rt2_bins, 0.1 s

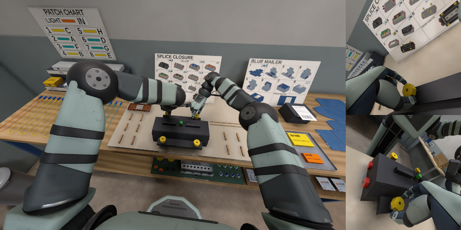R 566 -78 102, 0 -1 -100, -74 67 0, 19, tips 13 18 104, 12 63 105, 6 37 53, -8 36 47. L 565 83 101, 0 0 -100, -89 -46 0, 19, tips 12 -18 105, 14 -62 105, 5 -38 53, -9 -36 47. Base. Head 6 49. Camera 135 8 585, 65 7 -76, 10 -99 0

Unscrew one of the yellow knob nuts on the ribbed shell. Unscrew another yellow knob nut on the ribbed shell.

0 128 128 128 128 128 92 190 128 128 128 128 128 128 128 128 129 128 127 129 128 128 128 128 128 93 197 128 128 128 128 128 128 128 128 128 128 128 128 128 128 128 128 128
